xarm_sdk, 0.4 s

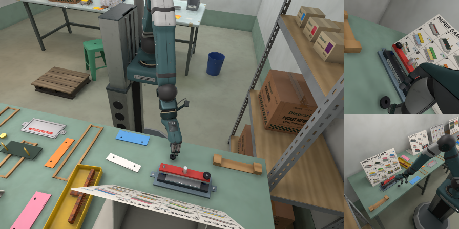R 289 -437 69, -1 0 -100, 45 -90 0, 24, tips 16 20 125, 15 74 125, 7 44 74. Base. Camera 352 -946 740, -12 72 -68, 97 22 7
arm.set_servo_cartesian([289.5, -437.2, 68.5, -179.8, 0.3, 26.4])
arm.set_gripper_position(215)
arm.move_thumb(15.6, 19.7, 124.6)
arm.move_index(15.2, 74.3, 125.1)
arm.move_middle(6.6, 43.7, 74.1)
base.move(0.0, 0.0, 0.0)

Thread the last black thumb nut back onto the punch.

arm.set_servo_cartesian([288.5, -437.0, 60.8, -179.8, 0.3, 26.4])
arm.set_gripper_position(213)
arm.move_thumb(16.1, 19.5, 124.5)
